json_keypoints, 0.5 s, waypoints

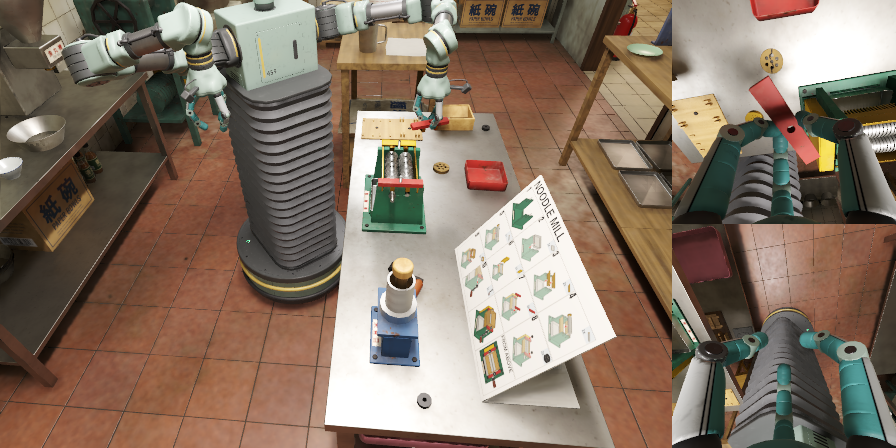R 347 -327 312, 0 0 -100, -98 -22 0, 42, tips 0 -29 146, 25 15 147, -25 15 146. L 526 268 193, 0 1 -100, 94 -33 0, 13, tips 0 23 146, 5 -9 141, -6 -9 141. Base. Camera 1319 -596 853, -61 39 -69, 56 83 -3
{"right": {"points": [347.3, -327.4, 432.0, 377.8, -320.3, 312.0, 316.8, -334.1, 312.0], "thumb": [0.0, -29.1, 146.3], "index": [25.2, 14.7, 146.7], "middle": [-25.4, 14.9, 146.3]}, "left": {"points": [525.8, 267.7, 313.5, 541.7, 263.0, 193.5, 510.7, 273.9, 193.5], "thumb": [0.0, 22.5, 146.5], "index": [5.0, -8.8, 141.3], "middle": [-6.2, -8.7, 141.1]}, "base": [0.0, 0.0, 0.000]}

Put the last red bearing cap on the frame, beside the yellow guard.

{"right": {"points": [347.0, -328.2, 431.8, 377.4, -321.2, 311.9, 316.7, -334.9, 311.8], "thumb": [0.0, -29.6, 146.2], "index": [25.1, 14.7, 146.7], "middle": [-25.2, 14.6, 146.2]}, "left": {"points": [523.5, 159.0, 331.6, 531.1, 153.4, 211.6, 515.3, 165.7, 211.7], "thumb": [0.0, -5.3, 131.5], "index": [-12.0, 8.1, 126.3], "middle": [10.8, 6.3, 127.1]}}
